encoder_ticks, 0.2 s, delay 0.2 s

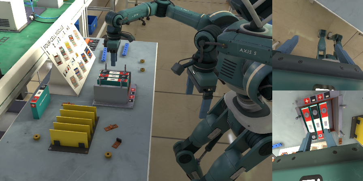R joints 101 47 -99 84 -83 89 -129, 525 -281 190, 0 0 -100, 25 97 0, 38. L joints -14 128 38 122 131 -86 47, 328 257 330, 0 0 -100, 0 -100 0, 110. Torso joints 383. Base. Camera 638 881 824, -16 -81 -57, -99 17 4
3193,2587,922,3007,1108,3066,581,38,1887,3499,2478,3433,3533,1073,2588,110,383,0,0,2048

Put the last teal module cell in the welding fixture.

3191,2585,921,3001,1107,3065,578,38,1884,3500,2477,3430,3533,1074,2587,110,383,2,0,2050
